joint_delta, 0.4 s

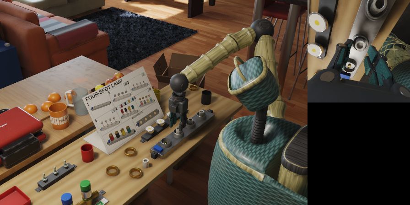R joints 144 42 51 133 -59 -68 155, 499 -131 100, 0 0 -100, -99 -11 0, 41. Torso joints 492. Base. Camera -327 1011 1120, 55 -64 -54, -76 -65 -1

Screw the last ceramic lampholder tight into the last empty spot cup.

R458451561484507503379497 T501 B500500500
